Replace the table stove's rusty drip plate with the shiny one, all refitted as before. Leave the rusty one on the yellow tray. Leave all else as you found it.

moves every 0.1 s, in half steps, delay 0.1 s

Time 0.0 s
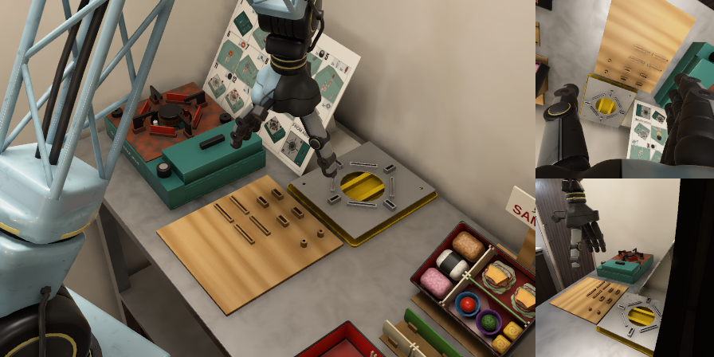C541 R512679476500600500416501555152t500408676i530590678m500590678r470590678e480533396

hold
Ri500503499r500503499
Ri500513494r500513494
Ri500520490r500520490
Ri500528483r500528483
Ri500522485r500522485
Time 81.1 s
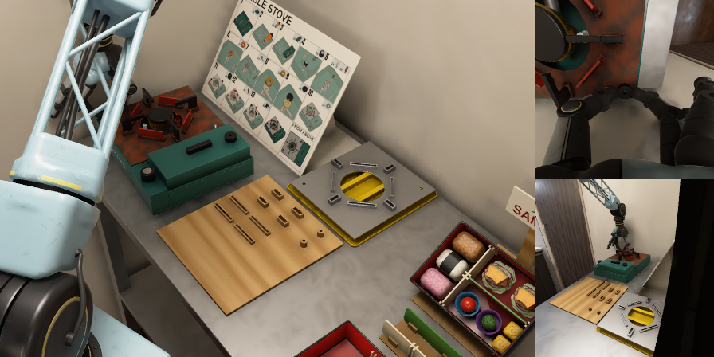C541 R410713551493600504415496448023t500476675i530613667m500522678r470613666e457581462

Ri500492505r500492505
R500500500502478500500i500492505r500492505
R500500500504440499500i500492505r500492505
R500500500506414497500i500493504r500492504
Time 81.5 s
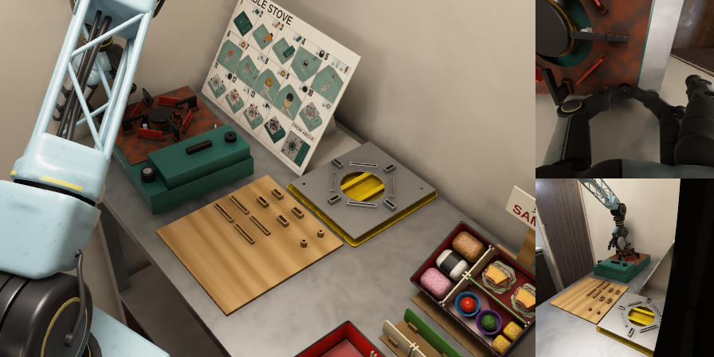C541 R410713551493600504422497437023t500476676i530604672m500522677r470605672e458581462

R500500500508408497500
R500500498508412497500t500507498i500499500m500490497r500498501
R502500500505436497500t500503499i500501499m500496499r500502499
R502500500502468498500t500500499i500502499m500501500r500503499
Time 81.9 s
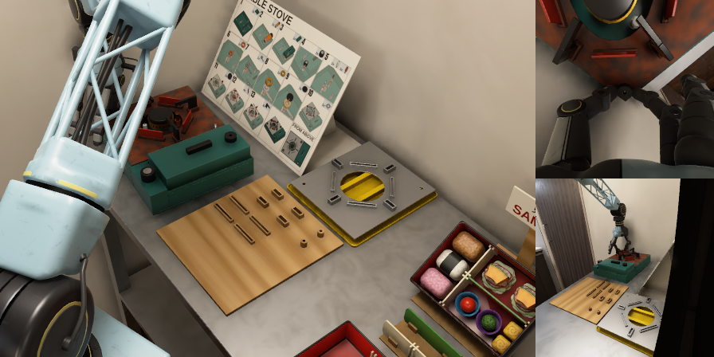C541 R410713551493600504481502402023t500476676i530599675m500522677r470599675e466586463

R500500500500518502500t500499500
R500500500495564503500m500501500
R500500498494588503500t500499500
R500500500494594503500t500498500m500501500
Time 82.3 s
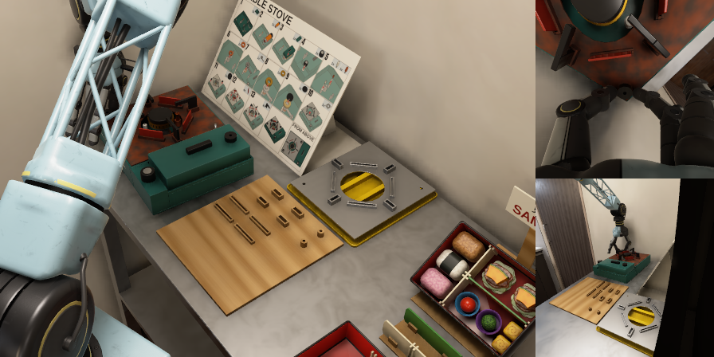C541 R410713551493600504455500411026t500475676i530601674m500524678r470601674e464585462

R500498500494586503500t500502500i500524483m500499500r500524483
R500498500496556501500t500501500r500523483
R500500500498518500500t500504499i500516488m500494498r500516488
R500500498502466498500t500507498i500499500m500489497r500498501
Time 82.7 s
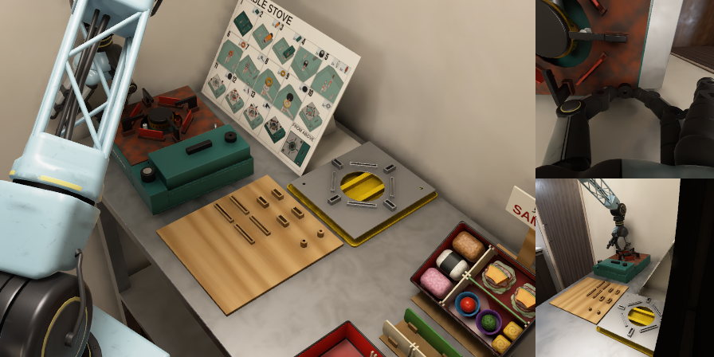C541 R410713551493600504417497445026t500475676i530622659m500524678r470622659e457580462

R500500498505424497500t500508497i500492506m500488496r500492506
R502500498506408497500t500508497i500492506m500488496
R502500500506408497500t500509497i500492506r500492506
R502498500506424497500t500504499i500498502m500494498r500498502
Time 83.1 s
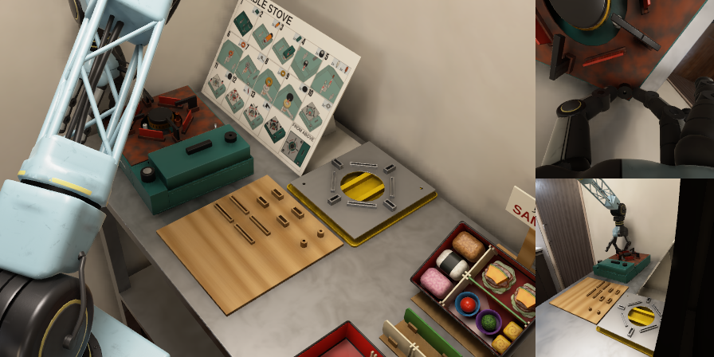C541 R410713551493600504457501410023t500476675i530615665m500522677r470614665e462584462

R500498500504454499500t500501500i500504497m500499500r500503498
R500500500500498500500t500499500m500501500r500505496
R502500500495548503500t500499500
R500500500494580503500t500498500m500501500
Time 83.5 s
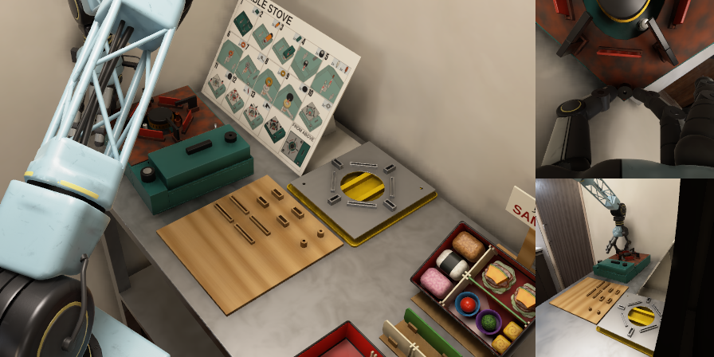C541 R410713551493600504476502403026t500475676i530616664m500524677r470616664e465586463

R500500498494592503500
R498498500494594503500t500500501i500508494r500508494
R502498500496570501500t500503500m500497500
R502500500498536502500t500502500i500505496m500498500r500505496
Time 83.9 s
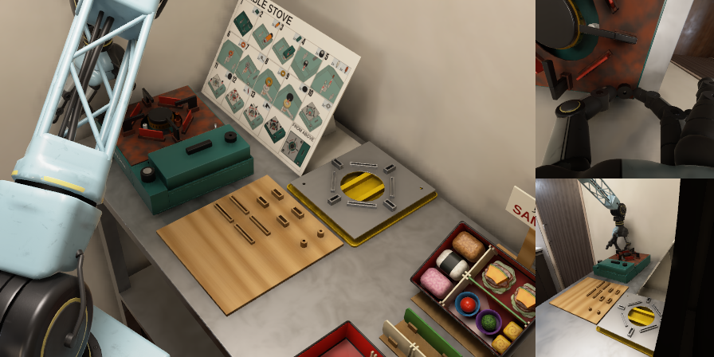C541 R410713552493600504421497439027t500474676i530621660m500524678r470622660e458581462

R500500498500484500500t500505498i500497502m500493498r500498501
R500500500505436497500t500507497i500493506m500488496r500493506
R500500500506412497500t500508497i500492506m500488496r500492506
R500500500506408497500i500492506m500489497r500492506
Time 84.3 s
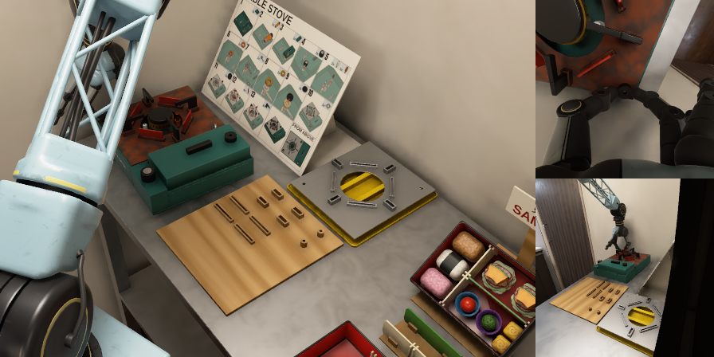C541 R410713551493600504443499418022t500477675i530618662m500521677r470619662e461583462

R502500500506414497500t500505499i500495503m500492498r500496503
R502500500506442499500t500502499i500502499m500497499r500502498
Rt500499500i500505496m500501500r500505496
R500500500498528502500
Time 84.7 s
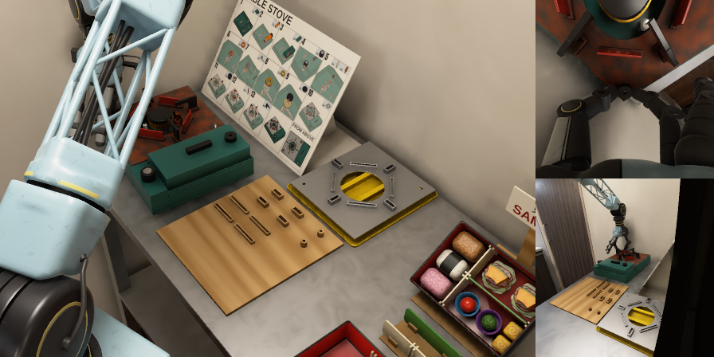C541 R410713551493600504483503401022t500476675i530616664m500522677r470616664e466586462

R500500500494570503500t500498500i500502498
R500500500494590503500m500501500
R500498500494594503500t500499500
R500500500494582503500t500501501i500506495m500501501r500506495
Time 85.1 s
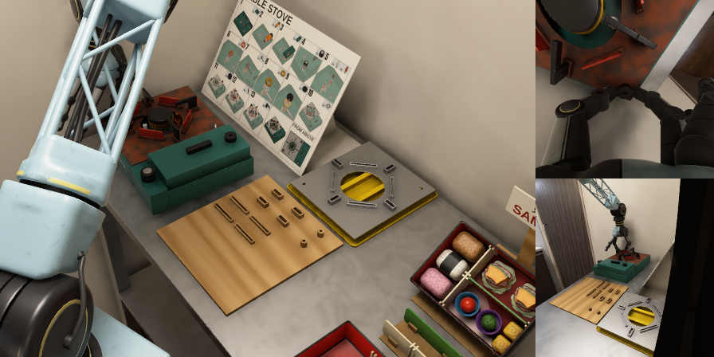C541 R410713551493600504437499423027t500474675i530619662m500524678r470619661e461583462

R500498500496550501500t500501500m500498500r500505496
R500500498498506500500t500504499i500500501m500492498r500500501
R500500498502454498500t500508498i500493506m500486496r500492506
R502500500506420497500t500508498r500492506
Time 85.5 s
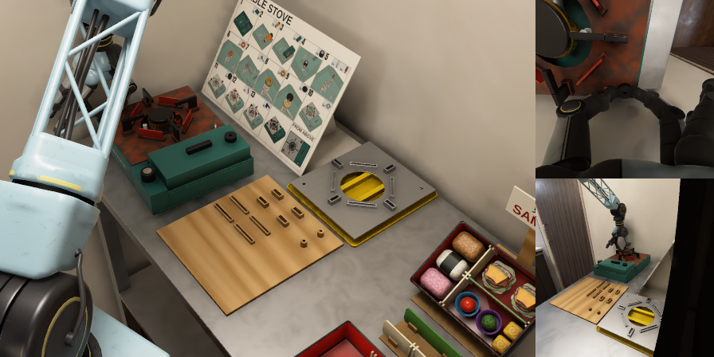C541 R410713551493600504420497440023t500476675i530622659m500522677r470622659e457580462

R502500500508408497500t500508498i500492506r500492506
R500500500508408497500i500493505r500493505
R500500500505430497500t500503499i500498501m500495498r500498502
R500500500502462498500t500499500i500504497m500499500r500503497
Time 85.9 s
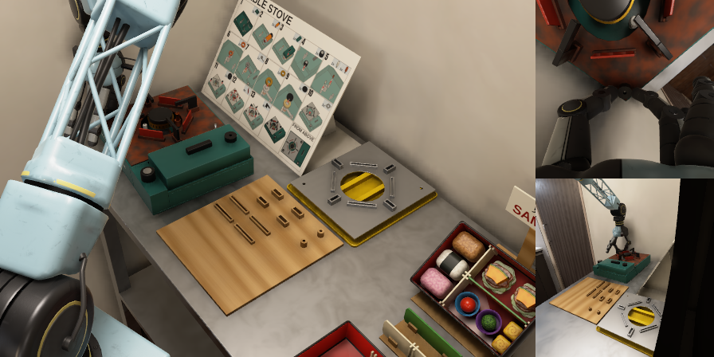C541 R410713551493600504475502403021t500477675i530613667m500521677r470612667e464585462

R500500500500508500500m500501500
R500500498496556501500t500499500
R500500500494584503500t500499500m500501500r500502499e474480497
R500500500494594503500t500498500m500502500
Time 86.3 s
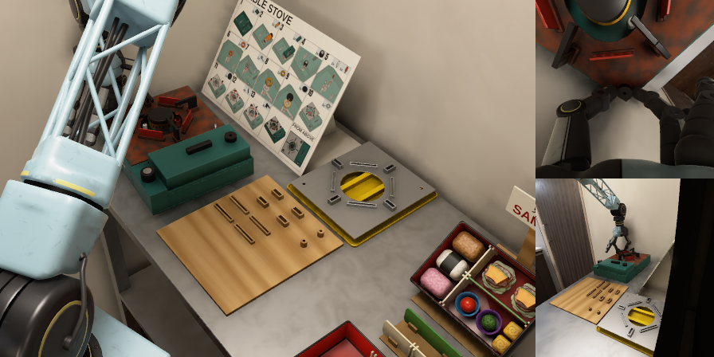C541 R410713551493600504458501409025t500475676i530617663m500523678r470616663e463585462

R502500498494592503500t500501500i500507494m500499500r500508494
R500498500495564503500t500504499i500505496m500494498r500505496
R500498500498530502500t500507498i500497502m500489497r500497502
R502500500498510500500t500508497i500492506m500488496r500492506
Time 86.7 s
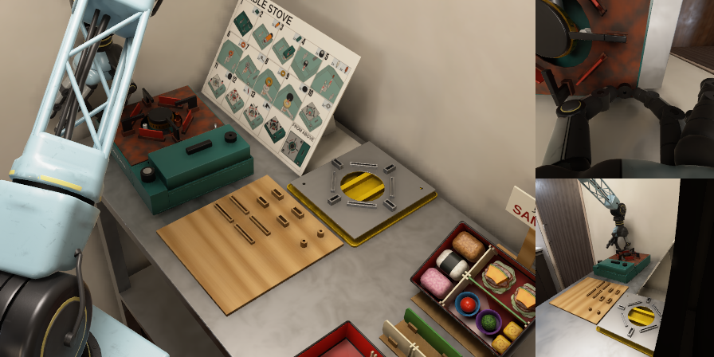C541 R410713551493600504415496447023t500476675i530621660m500522677r470621660e457580462

R500500500t500507498r500492506
Ri500492506m500488496r500492505
Ri500492505r500492505
R500500500502496500500i500492505r500492505
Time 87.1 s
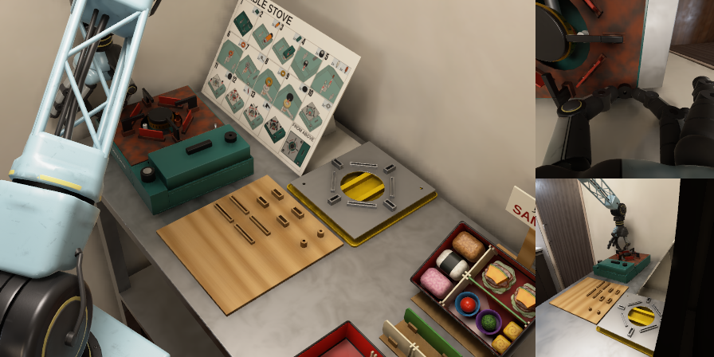C541 R410713551493600504415496448021t500477675i530612667m500521677r470611667e456580462

R500500500504464499500i500492505r500492505
R500500498506426497500i500492505r500492504
R500500500506410497500i500492505r500492504
R502500500506408497500i500493503m500489497r500493504
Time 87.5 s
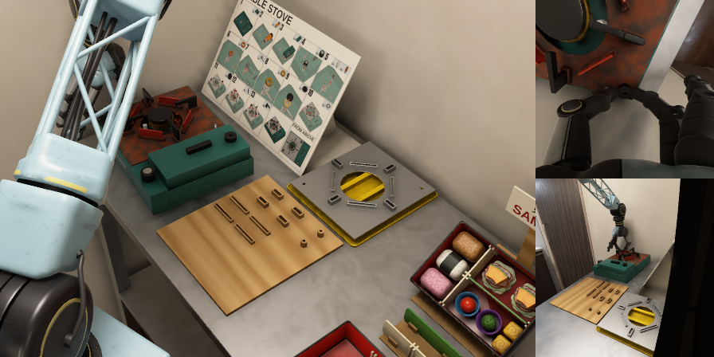C541 R410713551493600504439499421021t500477675i530602673m500521677r470601672e460582462

R502500500506420497500t500505499i500498501m500493498r500498501
R500500500504448499500t500501500i500503498m500498500r500502499
R500500500500488500500t500499500i500505498m500501500r500504498
R500500500498538502500
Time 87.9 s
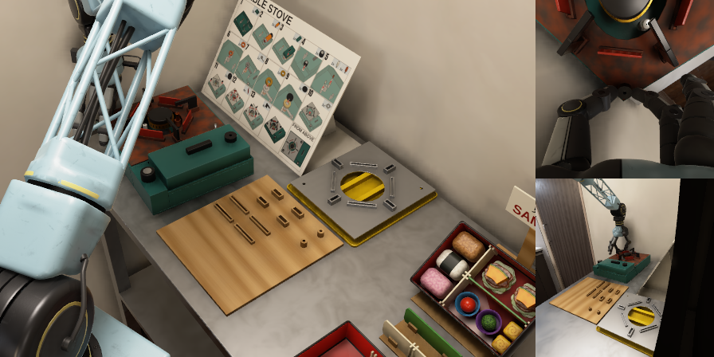C541 R410713551493600504482502402023t500476676i530601674m500522677r470600673e466586463

R500500500495576503500t500499500m500501500r500502499
R500500500494592503500t500499500
R500500500492594503500t500499499m500500499
R500500500494576503500t500503499i500521485m500497499r500522485
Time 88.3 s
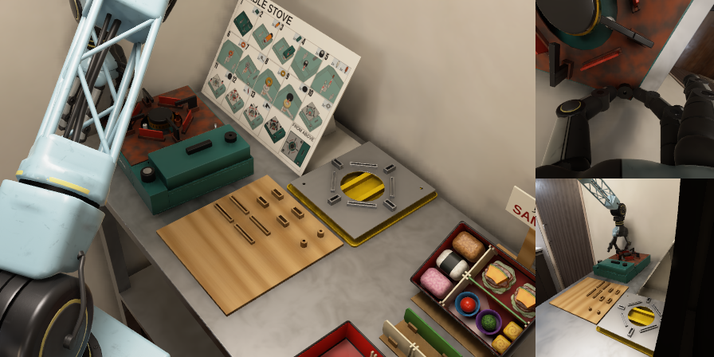C541 R410713551493600504427498431026t500475675i530602673m500524677r470601673e459582462

R500498500496542501500t500506499i500516489m500492498r500517490
R502500498500496500500t500509498i500504497m500488497r500504498
R500500498504446499500i500493505r500492505
R500500498506414497500i500492505m500489497r500492506
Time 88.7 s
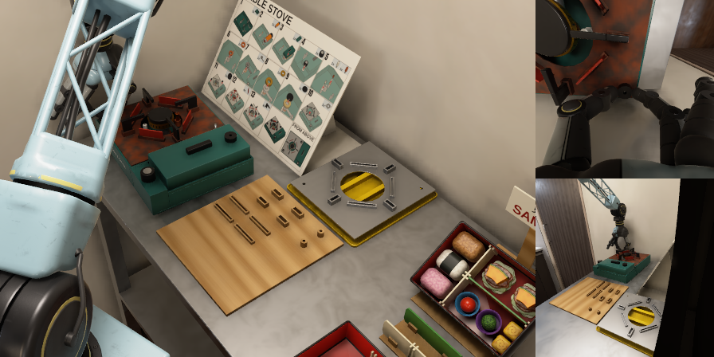C541 R410713551493600504427497432021t500477675i530613666m500521677r470612667e459582462

R502500500507406495500i500492505r500492505
R502500500508410497500i500494504m500491497r500493504
R502500500506436499500t500503499i500500501m500496499r500498501
R502500500502470498500t500499500i500505497m500500499r500505497
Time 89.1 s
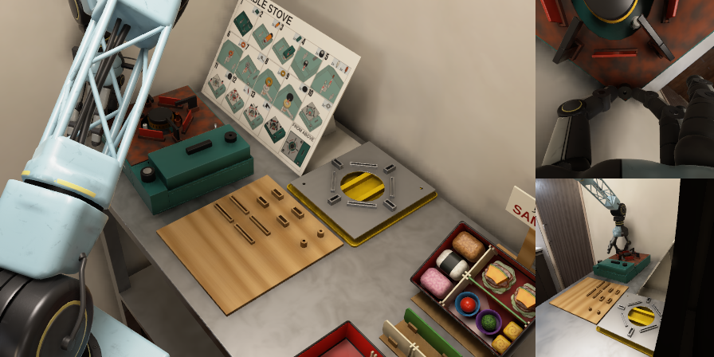C541 R410713551493600504477502403021t500477675i530606671m500521677r470604672e464585462

R500500500498520500500m500501500
R500500498495564503500t500499500
R500498498494588503500t500499500i500501499m500501500r500501499e474480497
R500498500494594503500t500498500
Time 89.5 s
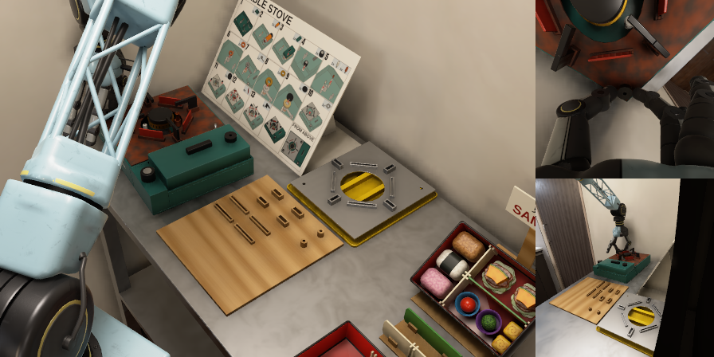C541 R410713551493600504447500415026t500475676i530611668m500524677r470610668e462584462

R500500500494586503500t500501500i500514489m500499500r500514489
R500500500496556501500t500505499i500511492m500494499r500511492
R500498500498518500500t500508498i500500499m500489497r500501499
R500500500502466498500t500508498i500492506m500489497r500492506
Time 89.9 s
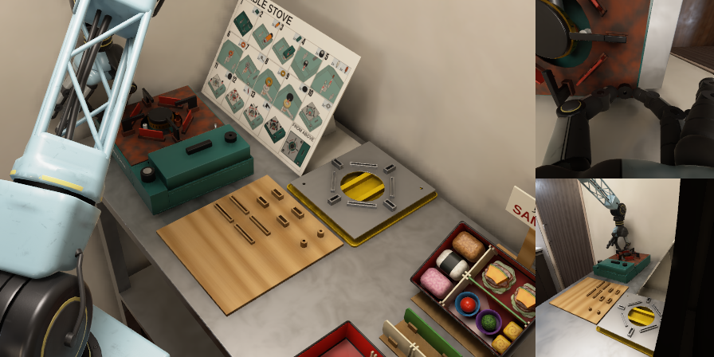C541 R410713551493600504416497445023t500476675i530621660m500522677r470620661e457581462

R500500500506424499500t500508498m500489497
R502500500506408497500i500492505m500489497r500492505
R500500500506408497500i500492505r500492505
R500500498506424497500t500504499i500497502m500494498r500497502
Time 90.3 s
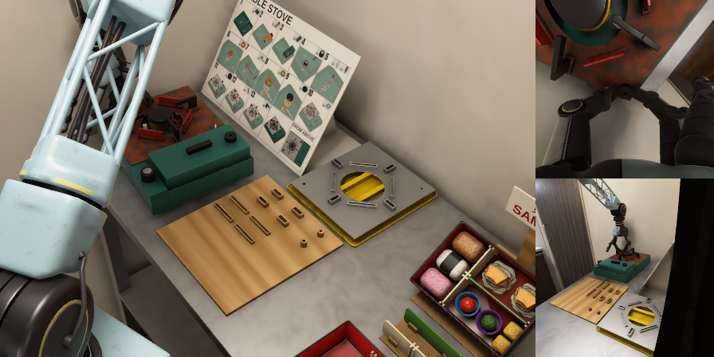C541 R410713551493600504465501406021t500477675i530608669m500521677r470608669e464585463

R500500498504454499500t500501500i500504497m500499500r500504498
R500500500500498500500t500499500i500506496m500501500
R500500500496548501500
R500500500494580503500t500499499m500501500r500501499
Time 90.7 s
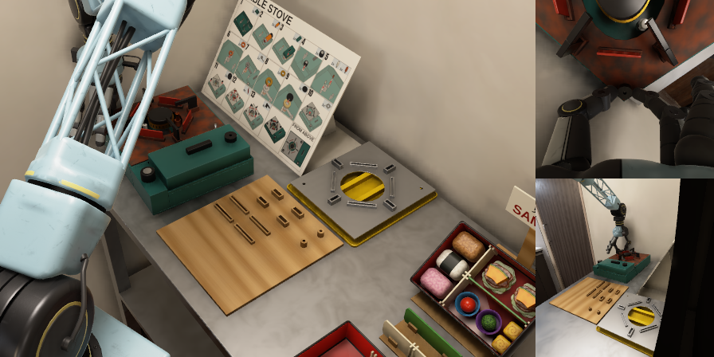C541 R410713551493600504476502403024t500476676i530612667m500523677r470612667e466587463

R500500500494592503500m500501500
R500500500494592503500i500512491r500513490
R500498498495570503500t500504499i500510492m500495499r500511491
R500498500498536502500t500507498i500501499m500490497r500502498
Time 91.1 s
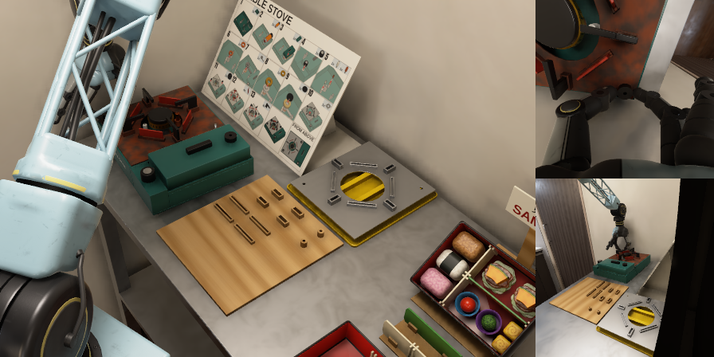C541 R410713551493600504418497442025t500475675i530621660m500523677r470622660e458581462

R502500498500486498500t500509498i500492506m500488497r500494505
R500500500505436497500r500494505
R500500500506412497500i500492506m500489497r500496503
R502500498506408497500i500492505r500496503
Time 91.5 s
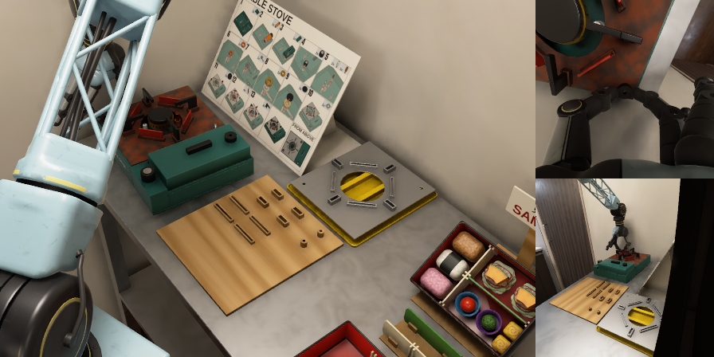C541 R410713551493600504436499423021t500477675i530614665m500521677r470613666e459582462

R500500498506414497500t500506498i500495503m500492497r500497502
R500500500504442499500t500502499i500502499m500497499r500501499
Rt500500499i500506496m500501500r500503498
R500500500498528502500t500499500m500501500
